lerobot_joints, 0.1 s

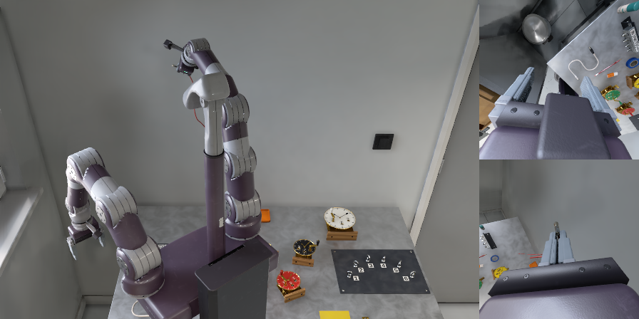R joints 12 10 -5 72 1 52 119, 556 -290 866, 77 -15 -63, 43 -60 67, 7. L joints 5 33 22 101 0 24 -5, 438 222 336, 0 0 -100, 0 -100 0, 94. Torso joints 975. Base. Camera -868 562 1645, 63 -50 -59, -62 -79 1
{"right_j1.pos": 11.8, "right_j2.pos": 9.8, "right_j3.pos": -5.3, "right_j4.pos": 72.0, "right_j5.pos": 1.0, "right_j6.pos": 52.1, "right_j7.pos": 119.3, "right_grip.pos": 7, "left_j1.pos": 5.0, "left_j2.pos": 33.0, "left_j3.pos": 22.4, "left_j4.pos": 100.9, "left_j5.pos": 0.1, "left_j6.pos": 23.8, "left_j7.pos": -5.1, "left_grip.pos": 100, "t1.pos": 975.3, "forward.pos": 0.0, "left.pos": 0.0, "turn_left.pos": 0.0}

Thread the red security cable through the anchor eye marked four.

{"right_j1.pos": 12.7, "right_j2.pos": 4.6, "right_j3.pos": -6.8, "right_j4.pos": 73.2, "right_j5.pos": 1.0, "right_j6.pos": 51.6, "right_j7.pos": 118.8, "right_grip.pos": 0, "left_j1.pos": 5.0, "left_j2.pos": 32.9, "left_j3.pos": 22.4, "left_j4.pos": 100.9, "left_j5.pos": 0.1, "left_j6.pos": 23.8, "left_j7.pos": -5.1, "left_grip.pos": 100, "t1.pos": 975.4, "forward.pos": -0.1, "left.pos": 0.1, "turn_left.pos": 0.0}
